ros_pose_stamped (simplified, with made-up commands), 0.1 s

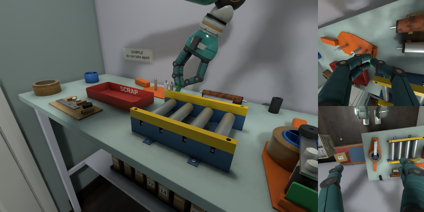R 408 -33 268, 0 0 -100, 0 100 0, 126, tips 0 -75 146, 12 74 147, -12 74 147. L 562 271 61, -9 40 -91, -17 -91 -38, 0, tips 0 7 143, 12 -9 145, -12 -7 146. Base. Camera 165 56 189, 72 55 -42, 61 -79 0
right_pose: {position: {x: 0.4077, y: -0.0331, z: 0.2680}, orientation: {x: 0.000, y: -1.000, z: 0.002, w: 0.002}}
right_gripper: {position: 0.1261}
right_thumb: {thumb_x: 0.0000, thumb_y: -0.0749, thumb_z: 0.1456}
right_index: {index_x: 0.0115, index_y: 0.0736, index_z: 0.1467}
right_middle: {middle_x: -0.0115, middle_y: 0.0736, middle_z: 0.1467}
left_pose: {position: {x: 0.5616, y: 0.2715, z: 0.0609}, orientation: {x: -0.975, y: 0.074, z: 0.060, w: 0.202}}
left_gripper: {position: 0.0000}
left_thumb: {thumb_x: 0.0000, thumb_y: 0.0069, thumb_z: 0.1435}
left_index: {index_x: 0.0115, index_y: -0.0085, index_z: 0.1449}
left_middle: {middle_x: -0.0115, middle_y: -0.0073, middle_z: 0.1456}
base: {forward: 0.0000, left: 0.0000, turn_left: 0.000}

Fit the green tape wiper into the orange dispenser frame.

left_pose: {position: {x: 0.5611, y: 0.2713, z: 0.0567}, orientation: {x: -0.971, y: 0.082, z: 0.066, w: 0.216}}
left_thumb: {thumb_x: 0.0000, thumb_y: -0.0062, thumb_z: 0.1369}
left_index: {index_x: 0.0115, index_y: 0.0024, index_z: 0.1399}
left_middle: {middle_x: -0.0115, middle_y: 0.0051, middle_z: 0.1401}
base: {forward: -0.0001, left: 0.0002, turn_left: 0.000}
